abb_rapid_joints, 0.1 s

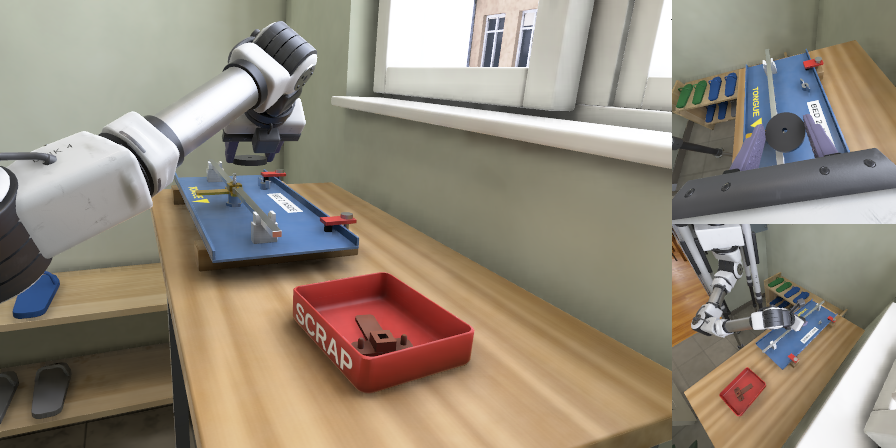R joints 40 75 -67 102 -62 82 -49, 680 214 90, -28 73 -63, 93 36 0, 53. Torso joints 541. Camera 789 -559 213, 4 96 -29, 100 -3 5
MoveAbsJ [40.2,74.6,-67.2,101.8,-61.6,81.8,-48.9], vmax, fine, tool0;
g_MoveTo 52.9;
Set_torso [541.3];

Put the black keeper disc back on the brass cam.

MoveAbsJ [41.2,73.6,-68.2,106.9,-62.5,79.5,-45.8], vmax, fine, tool0;
g_MoveTo 42.9;
